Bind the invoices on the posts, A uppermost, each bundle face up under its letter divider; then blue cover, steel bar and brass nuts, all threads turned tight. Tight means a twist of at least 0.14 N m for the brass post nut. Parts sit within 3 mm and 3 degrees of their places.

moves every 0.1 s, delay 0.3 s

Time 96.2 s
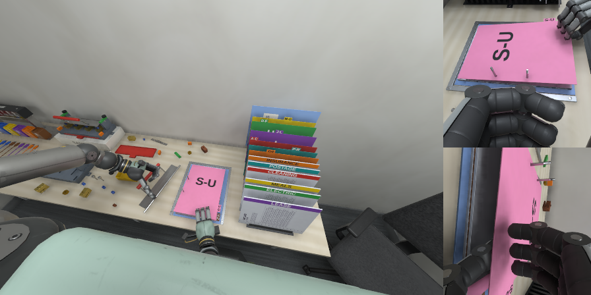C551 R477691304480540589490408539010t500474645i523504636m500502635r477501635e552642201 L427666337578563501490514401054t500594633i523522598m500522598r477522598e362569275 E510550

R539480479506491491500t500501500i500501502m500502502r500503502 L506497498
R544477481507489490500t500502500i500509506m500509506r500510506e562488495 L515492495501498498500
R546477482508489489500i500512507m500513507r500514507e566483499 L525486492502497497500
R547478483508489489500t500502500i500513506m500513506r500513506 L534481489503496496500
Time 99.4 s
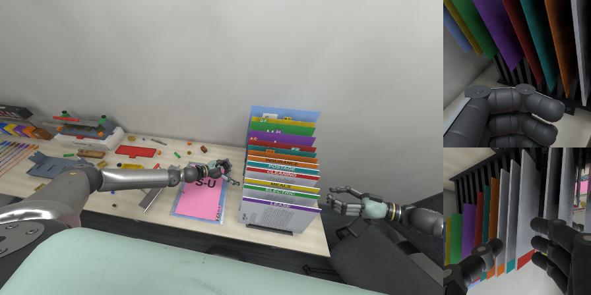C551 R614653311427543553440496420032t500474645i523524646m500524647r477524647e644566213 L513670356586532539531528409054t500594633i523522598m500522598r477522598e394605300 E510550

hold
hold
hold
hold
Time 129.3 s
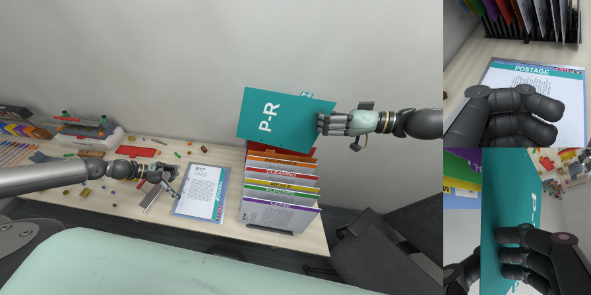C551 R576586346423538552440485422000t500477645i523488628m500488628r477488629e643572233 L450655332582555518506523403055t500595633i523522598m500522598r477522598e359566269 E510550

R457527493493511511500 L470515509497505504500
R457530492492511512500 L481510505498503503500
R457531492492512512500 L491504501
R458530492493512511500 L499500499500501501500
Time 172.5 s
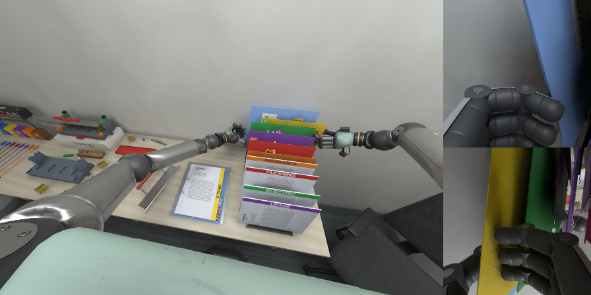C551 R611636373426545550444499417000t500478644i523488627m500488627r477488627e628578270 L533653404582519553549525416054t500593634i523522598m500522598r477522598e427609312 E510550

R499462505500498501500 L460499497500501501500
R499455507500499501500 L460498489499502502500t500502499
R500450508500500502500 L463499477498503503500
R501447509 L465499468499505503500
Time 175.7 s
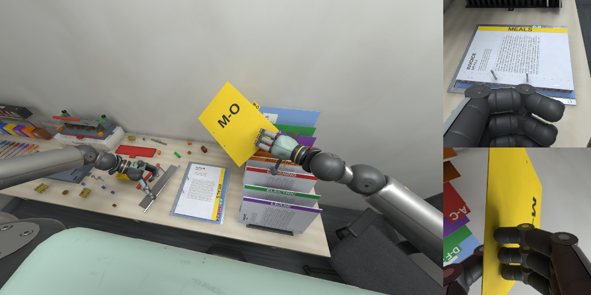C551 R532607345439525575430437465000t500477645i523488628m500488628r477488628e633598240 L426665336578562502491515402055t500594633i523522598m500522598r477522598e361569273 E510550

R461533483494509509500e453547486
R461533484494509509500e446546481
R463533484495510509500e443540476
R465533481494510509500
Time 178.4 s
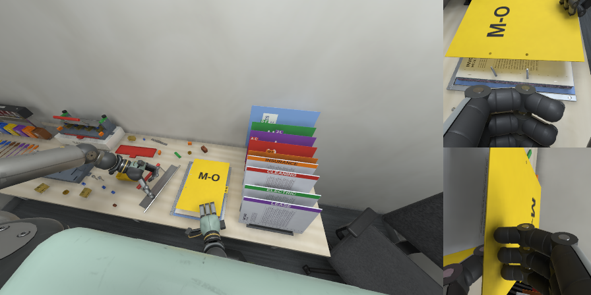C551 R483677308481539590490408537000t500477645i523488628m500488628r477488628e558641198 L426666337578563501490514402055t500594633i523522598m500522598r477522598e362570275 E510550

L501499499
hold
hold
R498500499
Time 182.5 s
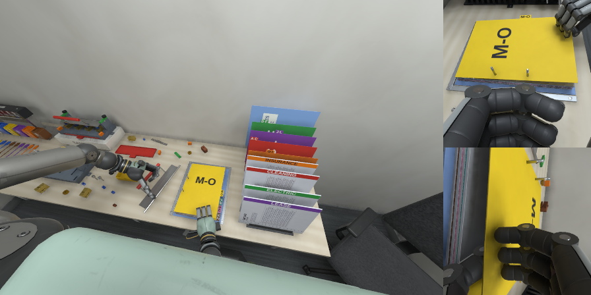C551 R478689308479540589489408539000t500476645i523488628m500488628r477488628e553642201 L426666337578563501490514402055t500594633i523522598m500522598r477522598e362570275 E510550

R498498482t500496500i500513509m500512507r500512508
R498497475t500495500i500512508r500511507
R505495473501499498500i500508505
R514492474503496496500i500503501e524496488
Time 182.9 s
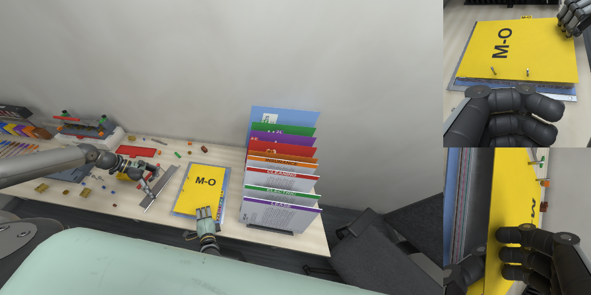C551 R478689307479540589489408539000t500474645i523489628m500489629r477489628e553642200 L426666337578563501490514402055t500594633i523522598m500522598r477522598e362570275 E510550

R529487478505493493500e543496491 L503498498
R541482481506490490500t500501500i500510505m500510505r500511505 L508496497500499500500
R547480482507488489500t500502500i500516508m500516508r500517508 L519490494501498498500
R548480483508488489500t500503501i500517509m500518509r500518509 L529484491502497496500
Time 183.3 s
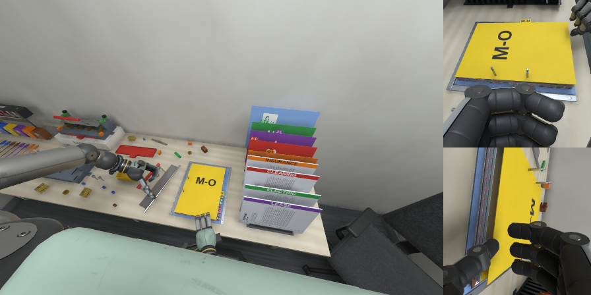C551 R480687296478539589486408537013t500470645i523500636m500500635r477500635e559640194 L427666337578563501490514402055t500594633i523522598m500522598r477522598e362570275 E510550

R548481484509489489500t500503500i500514506m500514506r500514506 L538480488503495496500
R549483485508489488500t500503500i500509503m500509503 L544479486503494495500
R552486487508488488500r500505502 L548486486504494494500
R553488490508488489500i500503501m500503501 L547497488504494494500
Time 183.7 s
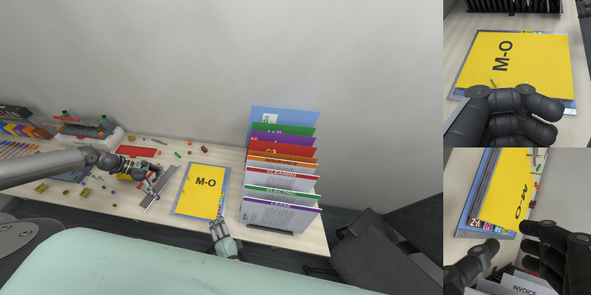C551 R499679288469535589465409523025t500471645i523514643m500514643r477514643e586634191 L434662335579561504493516401055t500594633i523522598m500522598r477522598e361568272 E510550

R553489491508488488500r500502501 L548509489503494494500
R553490491508488488500e550452516 L548519491503494494500
R554491490508488488500 L548524491503494494500
R554491490508489489500 L548525491503494494500
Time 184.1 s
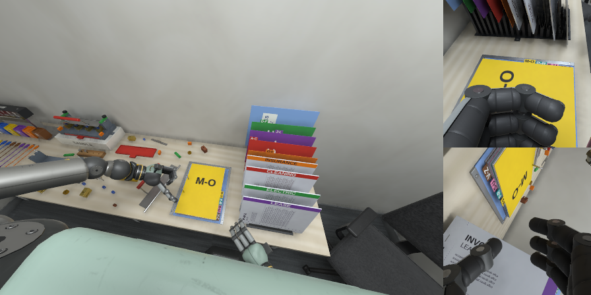C551 R521672283459531586447415505032t500473645i523523646m500523646r477523646e613618193 L454657330583554514503521402055t500594633i523522598m500522598r477522598e360568271 E510550

R553490490508489489500 L548525490503494495500e521541516
R553490490508488488500 L548526489504494495500e524543514
R553490490508488488500 L546525491504494495500e527545510
R553491491508488488500 L545524491503494495500e530545505
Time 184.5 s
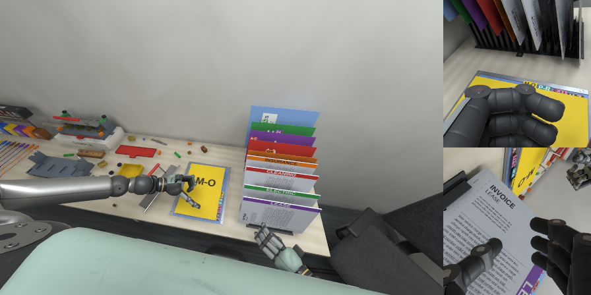C551 R544668278449530581433427485032t500474645i523523647m500523646r477523647e633596199 L475666327586545524514524404055t500594633i523522598m500522598r477522598e365583277 E510550

R551492493509488488500 L541520491503494495500e529541502
R548494496509488488500 L533515492503495496500
R545496499508488488500 L523510494502497497500
R542498503508488488500 L513505497501498498500
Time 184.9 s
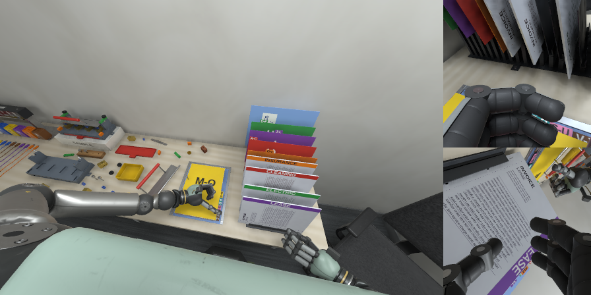C551 R567664274440531574426443464032t500474645i523523647m500523646r477523647e642573206 L495677323587537533524527407055t500594633i523522598m500522598r477522598e377602282 E510550

R541500505508488488500 L505502498
R540500505508488488500
R538500506508488488500
R534500508508488487500
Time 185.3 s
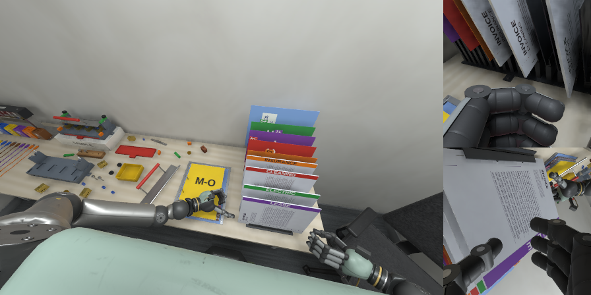C551 R587662274433534566426463444032t500474645i523523647m500523646r477523647e643561210 L506682321587532539531528409055t500594633i523522598m500522598r477522598e385613281 E510550

R523500514508488488500
R511499519507489489500
R503499518505492491500 L499500500
R499499513503495494500
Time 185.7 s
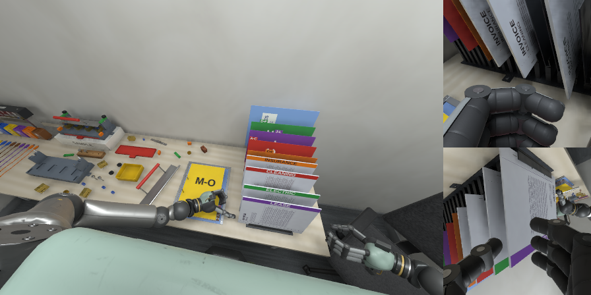C551 R605662277428539557433485427032t500474645i523523647m500523646r477523647e644557212 L507682321586532539531528409055t500594633i523522598m500522598r477522598e385613281 E510550

R497499505
hold
hold
R499499499
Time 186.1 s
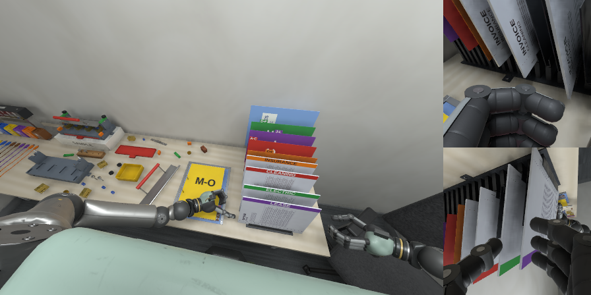C551 R608663284427544551442499418032t500474645i523523647m500523646r477523647e644557213 L507682321586532539531528409055t500594633i523522598m500522598r477522598e385613281 E510550

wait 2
R498499500 L498499500
R497499499 L497499500
hold
L499500499
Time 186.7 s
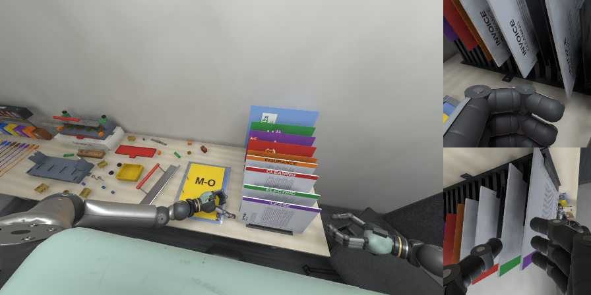C551 R608662284427545551442499418032t500474645i523523647m500523646r477523647e644557213 L507682321586532539531528409055t500594633i523522598m500522598r477522598e385613281 E510550

hold
hold
Rt500484500i500489500m500489500r500489500
Ri500483494m500483494r500483494
Rt500486500i500483494m500483494r500483494
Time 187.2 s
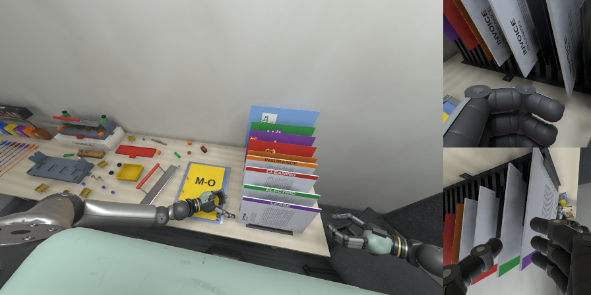C551 R607662284427545551442499418032t500474645i523523647m500523646r477523647e644557213 L506683321586532539531528409055t500594633i523522598m500522598r477522598e385613281 E510550

Ri500484493m500484493r500484493
Ri500485492m500485492r500485492
Ri500485491m500485491r500485491
Ri500488492m500488492r500488492
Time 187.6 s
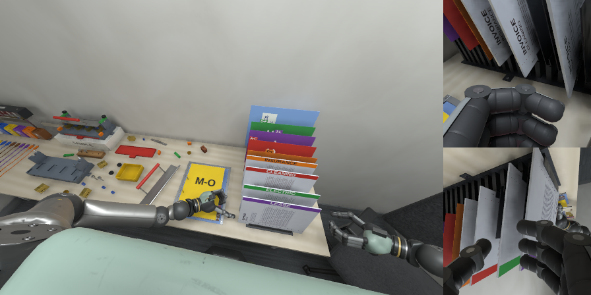C551 R607662284427545551442499418030t500460645i523507642m500507642r477507642e644557213 L506683321586532539531528409055t500594633i523522598m500522598r477522598e385613281 E510550

Ri500492493m500492493r500492493
Ri500495494m500495494r500495494
Ri500497495m500497495r500497495
hold
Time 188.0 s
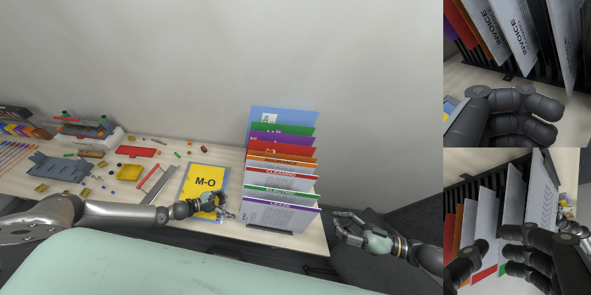C551 R607662284427545551442499418015t500458645i523491632m500491632r477491632e644557213 L506683321586532539531528409055t500594633i523522598m500522598r477522598e385613281 E510550

hold
R496499500 L500499498501498500500
R492499501 L502498497502497500500
R488499502 L506497495503495501500
R484499502 L509497494503494501500
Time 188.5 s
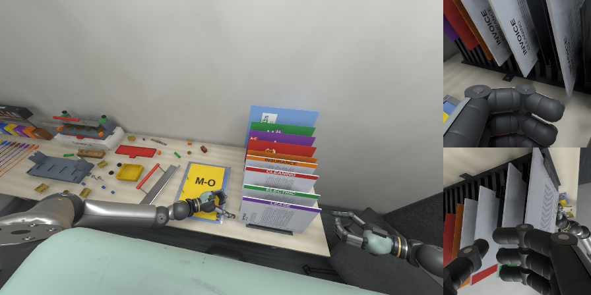C551 R607662284427545551442499418012t500458645i523487627m500487626r477487627e644557213 L506683321586532539531528409055t500594633i523522598m500522598r477522598e385613281 E510550

R483499502 L514497493502495500500
R484498502 L518497494502496500500
R485498502 L520498494502497500500
R486499501 L518499494501498500500e516511500
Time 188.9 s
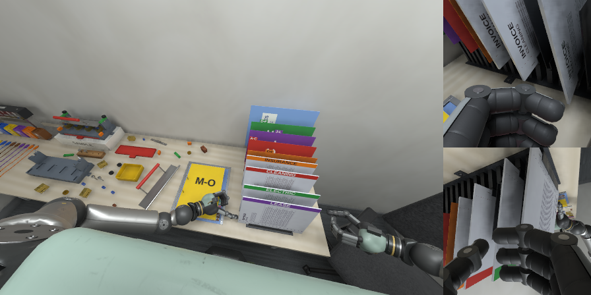C551 R603663285427545551442499418012t500458645i523487626m500487626r477487627e644557213 L509682320583531546537532412055t500594633i523522598m500522598r477522598e387617278 E510550

R490499501 L514499495501498500500t500499500
R493499501 L509499497
L503499498
hold
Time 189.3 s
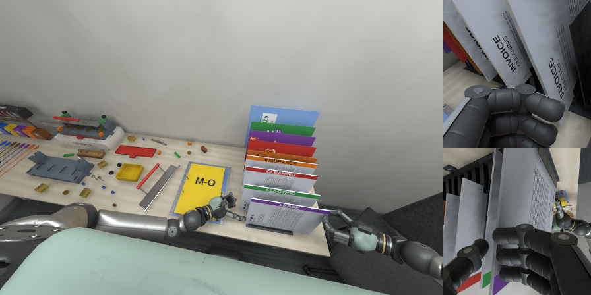C551 R596663286427545551442499418012t500458645i523487626m500487626r477487627e644558213 L517681317581530550540534415055t500594633i523522598m500522598r477522598e393623277 E510550

L500499500t500499502
R499499499r500500499 Lt500498503
Lt500496504
Lt500495503
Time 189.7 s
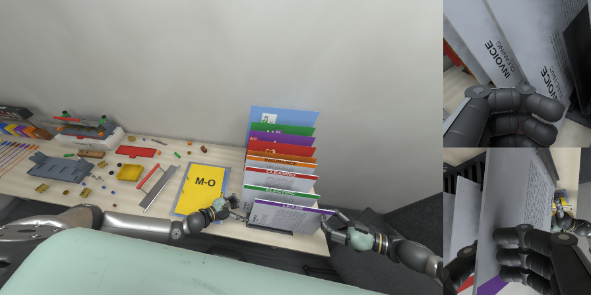C551 R595663287427545551442499418012t500458645i523487626m500487626r477487626e644558213 L520681317581530551541534416054t500594633i523522598m500522598r477522598e395624277 E510550

Lt500498501
Rr500500501 Lt500501498
Rt500509500 Lt500504497
Rt500519501 Lt500504497
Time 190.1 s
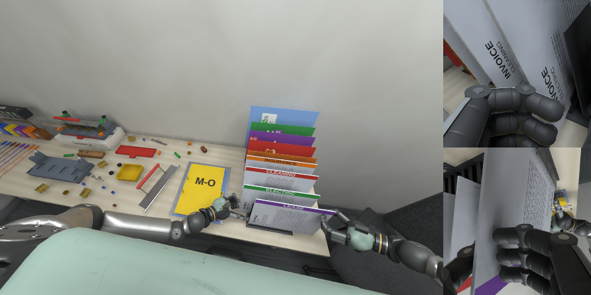C551 R595663287427545551442499418012t500458645i523487626m500487626r477487625e644558213 L520681317580530551541534416052t500591636i523522598m500522598r477522598e396624277 E510550

Rt500526496
Rt500526495
Rt500528490r500499499
Rt500529488i500498499m500498499r500497499
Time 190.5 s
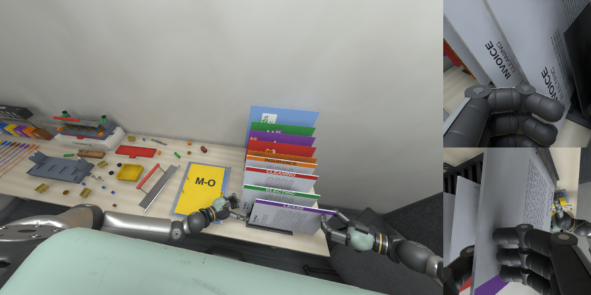C551 R595663287427545551442499418005t500464645i523487626m500487626r477487626e644558213 L520681317580530551541534416053t500593634i523522598m500522598r477522598e396624277 E510550

Rt500530485i500496498m500495498r500495497 Lt500499500
Rt500531483i500493497m500493497r500492496
Ri500491496m500491497r500491496
hold
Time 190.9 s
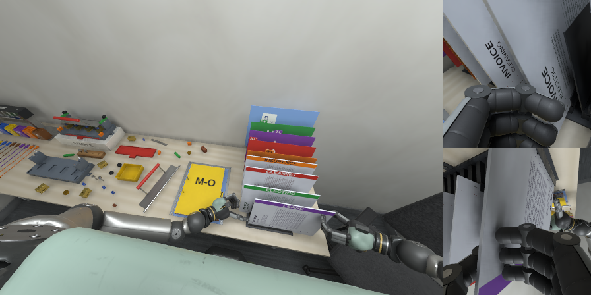C551 R595663287426545551443499418000t500476645i523490627m500490627r477490627e644558213 L520681317580530551541534416054t500594633i523522598m500522598r477522598e396624277 E510550

Lt500500501
Lt500499502
Lt500498503
Lt500497503
Lt500497501
Lt500503497
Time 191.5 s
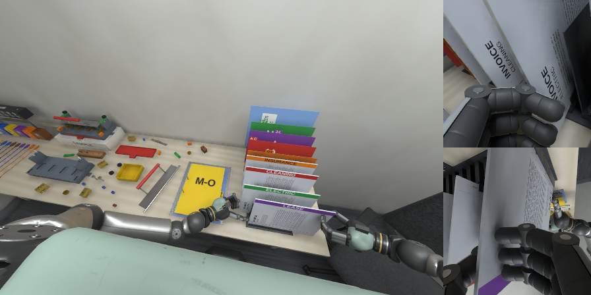C551 R595663287426545550444498417000t500475644i523489627m500489627r477489627e644558213 L520681317580530551541534416054t500593634i523522598m500522598r477522598e396624277 E510550

Re499502496 Lt500508493e501501500
Lt500509491
Lt500507493
Lt500500499
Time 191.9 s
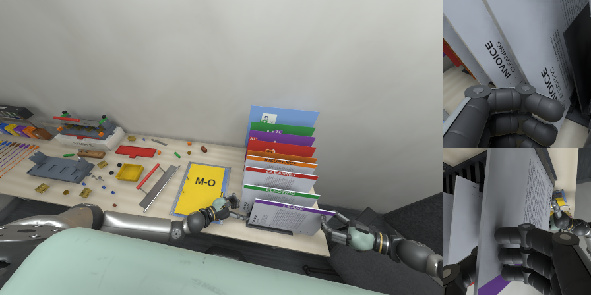C551 R595663287426545550444498417000t500475644i523489627m500489627r477489627e644558213 L520681317581530551541534416052t500591636i523522598m500522598r477522598e396624277 E510550

Re499502496 Lt500497503
hold
Lt500497504
Lt500498502
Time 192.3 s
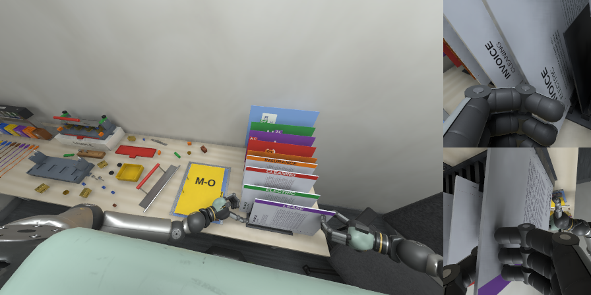C551 R595662287426545550444498417000t500475644i523489627m500489627r477489627e644559212 L520681317580530551541534416059t500599628i523522598m500522598r477522598e396624277 E510550

Re499502495 Le500500500
R499499500 L498499499t500496503
R499495502500501497500 L493499500t500494503
R499489502499500495500 L485500502t500498502
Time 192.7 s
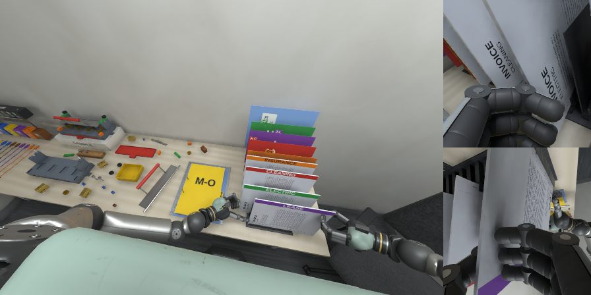C551 R595662287426545550444498417000t500475644i523489627m500489627r477489627e644559211 L520681317580530551541534416056t500596632i523522598m500522598r477522598e396624277 E510550

R500481504498499492500 L474500504t500501500
R500473505498497489500 L464498506500500500500t500503499
R500468505497496486500 L458494507499501501500t500502499e471472503
R501466505496496485500e494474486 L455489508498503502500t500501499
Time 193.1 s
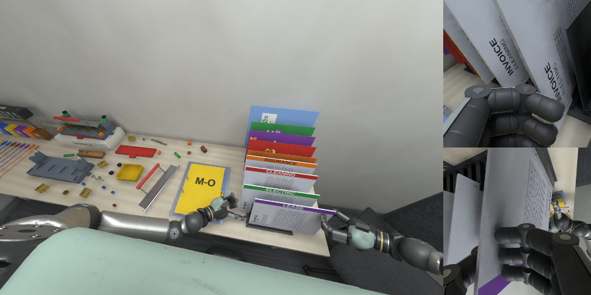C551 R594661287426547548445499417000t500475644i523489627m500489627r477489627e643558209 L517681317580530552541534416052t500591635i523522598m500522598r477522598e393623277 E510550

R501466506496496486500 L454484509497506504500t500500499
R499467506496496487500 L454479509496507505500
R492466508497496489500 L453475510496508505500
R483467510498497492500 L454475509495508505500
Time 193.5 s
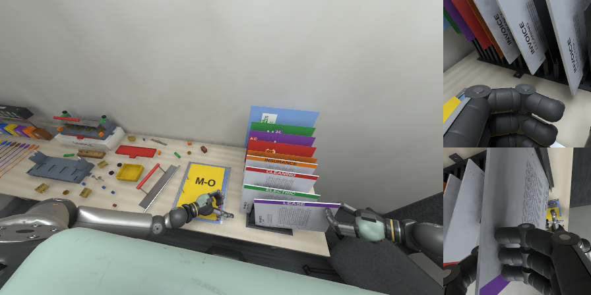C551 R595649289434563541451504413000t500475644i523488627m500489627r477489627e642546204 L500679321581532549539534414055t500594634i523522598m500522598r477522598e381611277 E510550

R473466513498499496500 L453475509495508505500
R465467515498501500500 L453475509495508505500
R461468516 L454476509495509505500
R460468516499501502500 L455477509496509505500
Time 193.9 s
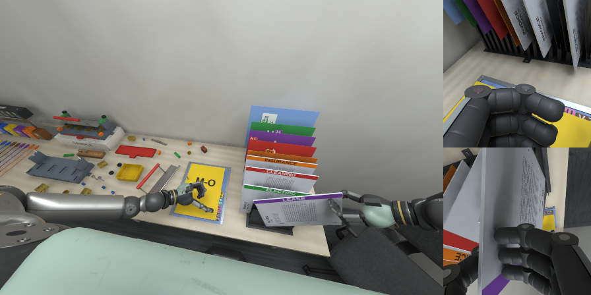C551 R593635292443575533458507410000t500475644i523488627m500488628r477489629e640541202 L480669324583542538526530408054t500594633i523522598m500522598r477522598e367589276 E510550

R460467516499501502500 L454482510496508505500
R461468516499501502500i500498499m500497497r500496495 L455490511495508505500
R460468517499501502500i500498498m500496495r500495493 L454501512495508505500
R460469517499501501500i500496497m500494493r500493492 L456512512496508505500
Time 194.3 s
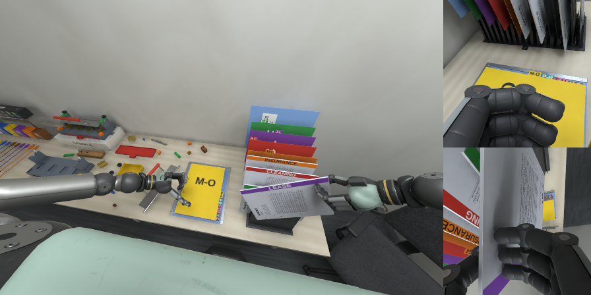C551 R576621299443576531457504410000t500475644i523488627m500489628r477489629e643548207 L459659328583551524512525404055t500594633i523522598m500522598r477522598e359570270 E510550

R460469516499501501500i500494498m500492492r500490490e495531560 L458518513496508505500
R460469515498501502500i500491497m500490492r500489489 L461519511496507505500
R462471515497502503500i500492499m500490493e486508561 L471514508497505504500
R466475514496503504500e486494550 L482509504499503503500
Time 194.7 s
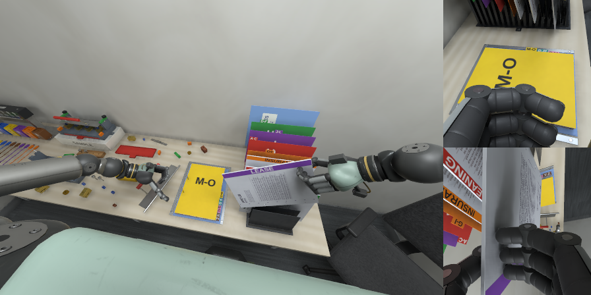C551 R559607307442576530456501410000t500476643i523490626m500490627r477491628e644565227 L439659333581558511499519402055t500594633i523522598m500522598r477522598e359566269 E510550

R472483513494505506500e488490537 L492504501
R478491513492508508500e490499525
R482496513490510509500e490507520 L501499498
R484499513489510510500e491509516
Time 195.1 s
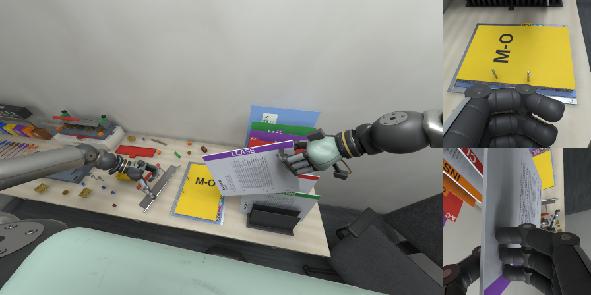C551 R543595314441576528453496412000t500476644i523489627m500490627r477490627e640569252 L426665336578563502491515402055t500594633i523522598m500522598r477522598e361570273 E510550

R484500514488510511500
R484499514488510511500
R484499513488511511500
R484500512488511510500
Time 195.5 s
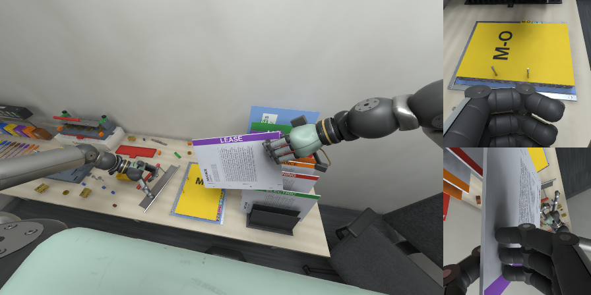C551 R533593320435572525443477421000t500476644i523489627m500489627r477490627e635570262 L425666337577563502490515402055t500594633i523522598m500522598r477522598e361571274 E510550

R484501511489510510500
R484502511490511511500
R482508508491512512500
R481515504494512512500
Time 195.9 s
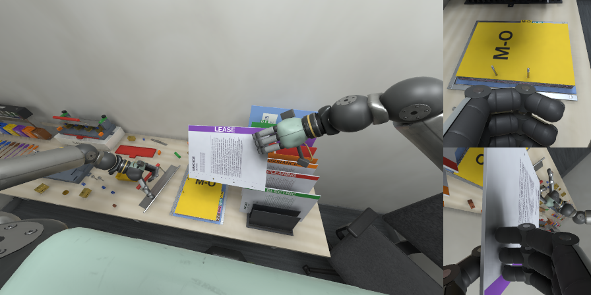C551 R525593327429566523437454438000t500476644i523489628m500489627r477490627e631574268 L425666337577563502490515402055t500594633i523522598m500522598r477522598e361570273 E510550

R479523499497512513500
R478527495498513513500e495542480
R477530494499514514500
R477530494499514514500
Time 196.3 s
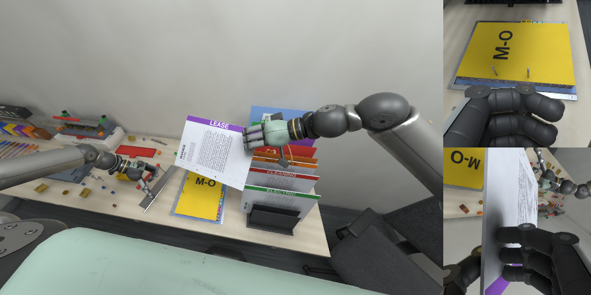C551 R517597331423557528437436456000t500475644i523489628m500489627r477490626e628583269 L425666337577563502490515402055t500594633i523522598m500522598r477522598e361570273 E510550

R476531494499514514500
R476530494499514514500
R476530494499514513500
R477530494499515513500
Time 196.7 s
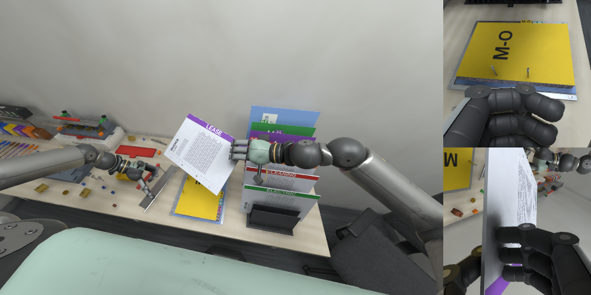C551 R506610330420543542443423471000t500475644i523489628m500489627r477490626e624601260 L425666337577563502490515402055t500594633i523522598m500522598r477522598e361570273 E510550

R477531494500514514500
R476531494500514514500
R480531492499515512500
R483532488499516511500
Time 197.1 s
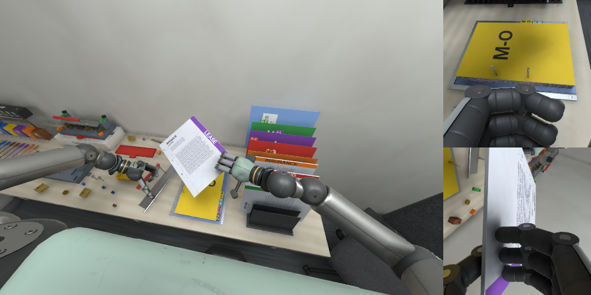C551 R496623329424529558454412485000t500475644i523489628m500489627r477489626e614621246 L426666337577563502490515402055t500594633i523522598m500522598r477522598e361570273 E510550

R490533483499517509500
R496533479499517508500e464515455
R500533477499517507500e465509458
R501533477498518507500e463506459
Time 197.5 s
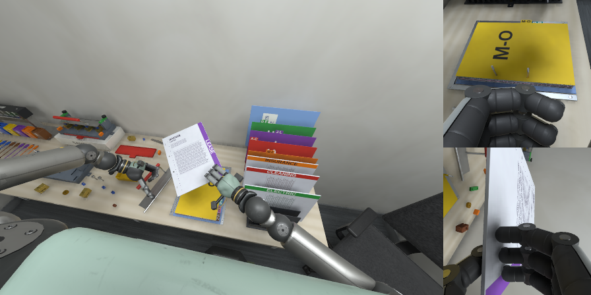C551 R487638327434518573469405496000t500475644i523489629m500489627r477489626e596636228 L426666337577563502490515402055t500594633i523522598m500522598r477522598e361570274 E510550

R501534477497518507500e461503462
R500534476498518506500e460501467
R500533477498517506500
R500531480498515506500
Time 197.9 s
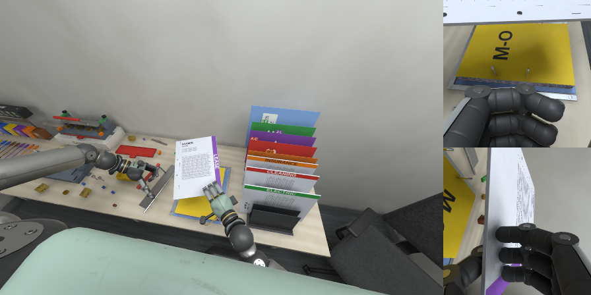C551 R487653318454516587480402507000t500475644i523489629m500489627r477489626e581641209 L426666337577563502490515402055t500594633i523522598m500522598r477522598e362571274 E510550

R501527485499511504500
R501523490499507503500
R501515496500504502500
R501509498
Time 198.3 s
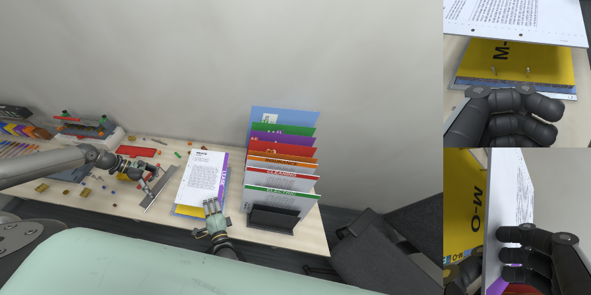C551 R487669309475517595491402515000t500475644i523489629m500489627r477489626e565640196 L426666337577563502490515402055t500594633i523522598m500522598r477522598e362571274 E510550

hold
hold
R500499499
hold
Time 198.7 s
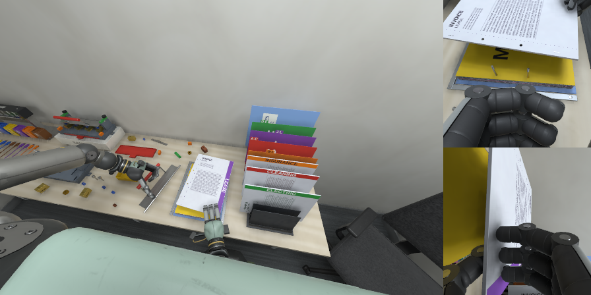C551 R487677307482517597495402517000t500475644i523489629m500489627r477489625e559640194 L426666337577563502490515402055t500594633i523522598m500522598r477522598e362571274 E510550

hold
hold
hold
hold
